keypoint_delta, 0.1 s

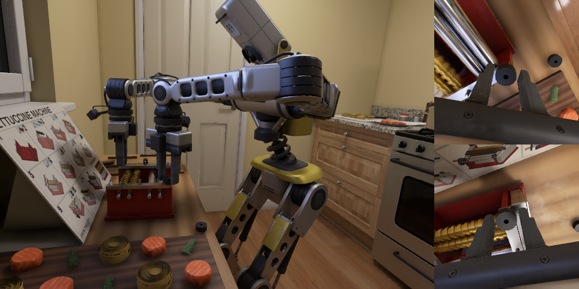R -275 230 755, 0 100 0, -14 0 99, 34. L -112 229 622, 0 100 0, 83 0 -56, 34. Base. Camera 341, 1 22 98, 100 -5 0

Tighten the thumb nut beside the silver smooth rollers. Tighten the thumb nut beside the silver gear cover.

R500500500524500510475499490 L500500500509500525492500476 B500500500
